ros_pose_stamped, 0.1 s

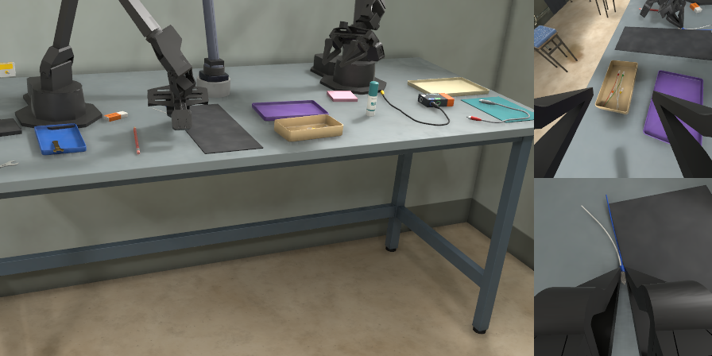R 198 -199 794, -57 19 -80, 29 96 3, 5. L 339 188 948, 22 -72 -66, -98 -13 -17, 66. Camera 1806 -864 1416, -78 46 -41, 48 87 6
right_pose: {position: {x: 0.1978, y: -0.1995, z: 0.7942}, orientation: {x: -0.134, y: -0.939, z: -0.058, w: 0.313}}
right_gripper: {position: 0.0045}
left_pose: {position: {x: 0.3393, y: 0.1876, z: 0.9477}, orientation: {x: 0.663, y: -0.624, z: 0.358, w: 0.208}}
left_gripper: {position: 0.0660}

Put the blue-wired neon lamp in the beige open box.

right_pose: {position: {x: 0.1965, y: -0.2018, z: 0.7952}, orientation: {x: -0.135, y: -0.938, z: -0.051, w: 0.314}}
right_gripper: {position: 0.0000}
left_pose: {position: {x: 0.3395, y: 0.1874, z: 0.9475}, orientation: {x: 0.663, y: -0.624, z: 0.358, w: 0.208}}
